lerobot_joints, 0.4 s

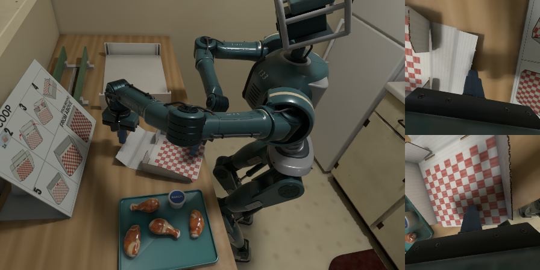R joints 90 -13 -99 101 -113 74 -59, 301 193 16, 26 27 -93, -2 -96 -28, 0. L joints 104 36 -115 79 103 -76 128, 553 234 42, 3 2 -100, 100 -1 3, 0. Torso joints 343. Base. Camera 225 865 737, 6 -73 -68, -98 -18 12
{"right_j1.pos": 89.9, "right_j2.pos": -12.7, "right_j3.pos": -98.9, "right_j4.pos": 100.7, "right_j5.pos": -112.6, "right_j6.pos": 73.7, "right_j7.pos": -58.8, "right_grip.pos": 0, "left_j1.pos": 104.3, "left_j2.pos": 36.3, "left_j3.pos": -115.0, "left_j4.pos": 78.7, "left_j5.pos": 103.1, "left_j6.pos": -75.8, "left_j7.pos": 128.0, "left_grip.pos": 0, "t1.pos": 343.1, "forward.pos": 0.0, "left.pos": 0.0, "turn_left.pos": 0.0}

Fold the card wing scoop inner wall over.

{"right_j1.pos": 89.3, "right_j2.pos": -13.0, "right_j3.pos": -99.8, "right_j4.pos": 99.9, "right_j5.pos": -112.8, "right_j6.pos": 73.3, "right_j7.pos": -59.2, "right_grip.pos": 0, "left_j1.pos": 106.7, "left_j2.pos": 39.5, "left_j3.pos": -115.0, "left_j4.pos": 85.5, "left_j5.pos": 103.7, "left_j6.pos": -78.0, "left_j7.pos": 130.9, "left_grip.pos": 0, "t1.pos": 341.2, "forward.pos": -0.3, "left.pos": 0.0, "turn_left.pos": 0.0}
